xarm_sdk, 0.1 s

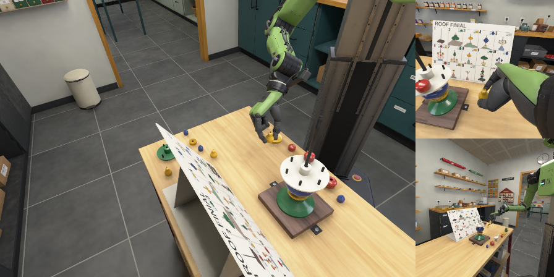R 428 -311 911, 40 30 -87, 62 -78 2, 10, tips 16 29 124, 16 63 125, 7 45 63, -10 43 56. Camera 975 -286 1403, -68 -28 -67, -31 95 -8
arm.set_servo_cartesian([427.8, -311.2, 911.3, 178.5, -30.0, 39.1])
arm.set_gripper_position(87)
arm.move_thumb(15.6, 29.3, 124.0)
arm.move_index(15.6, 63.2, 125.2)
arm.move_middle(6.8, 45.0, 63.4)
arm.move_ring(-10.1, 42.8, 56.4)

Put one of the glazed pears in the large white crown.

arm.set_servo_cartesian([462.0, -282.9, 940.0, 179.1, -30.2, 38.5])
arm.set_gripper_position(0)
arm.move_thumb(16.1, 34.8, 122.5)
arm.move_index(16.0, 57.7, 123.7)
arm.move_middle(6.8, 44.4, 63.6)
arm.move_ring(-10.0, 42.6, 56.6)
